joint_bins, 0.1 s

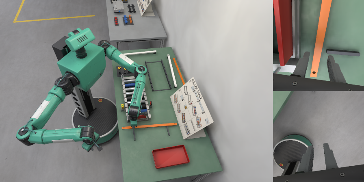R joints 95 80 -83 109 -85 100 -149, 489 -479 192, 0 0 -100, -2 -100 0, 22. L joints 83 -4 -88 67 82 -90 105, 603 -148 58, 0 0 -100, 55 -84 0, 39. Torso joints 604. Base. Camera 908 -717 1350, -28 54 -80, 87 49 3

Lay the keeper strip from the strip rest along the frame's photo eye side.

128 128 128 128 128 128 128 52 129 130 128 119 129 129 117 91 128 128 128 128
